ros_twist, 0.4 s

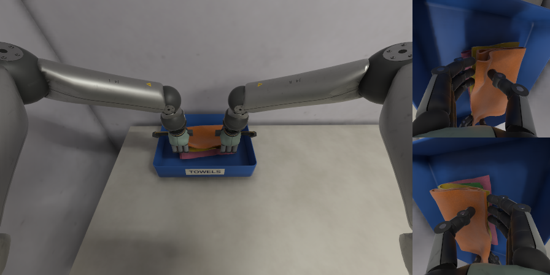R 607 -90 95, 34 1 -94, -94 -1 -34, 22, tips 0 -20 145, 23 19 146, 0 19 146, -23 19 147. L 608 103 96, 35 1 -94, 94 1 35, 23, tips 0 21 145, 23 -19 146, 0 -20 147, -23 -19 147. Base. Head 0 48. Camera 135 0 663, 67 0 -75, 0 -100 0

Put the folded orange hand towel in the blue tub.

right_twist: {linear: {x: -0.030, y: 0.001, z: 0.022}, angular: {x: -0.01, y: 0.26, z: 0.00}}
right_gripper: {position: 0.028}
right_thumb: {thumb_x: 0.000, thumb_y: -0.006, thumb_z: 0.000}
right_index: {index_x: 0.000, index_y: 0.009, index_z: 0.000}
right_middle: {middle_x: 0.000, middle_y: 0.007, middle_z: 0.000}
right_ring: {ring_x: 0.000, ring_y: 0.007, ring_z: 0.000}
left_twist: {linear: {x: -0.030, y: 0.000, z: 0.021}, angular: {x: 0.00, y: 0.26, z: 0.02}}
left_gripper: {position: 0.029}
left_thumb: {thumb_x: 0.000, thumb_y: 0.004, thumb_z: 0.000}
left_index: {index_x: 0.000, index_y: -0.004, index_z: 0.000}
left_middle: {middle_x: 0.000, middle_y: -0.007, middle_z: 0.000}
left_ring: {ring_x: 0.000, ring_y: -0.005, ring_z: 0.000}
cmd_vel: {linear: {x: 0.000, y: 0.000}, angular: {z: 0.000}}
head: {pan: 0.00, tilt: 0.00}
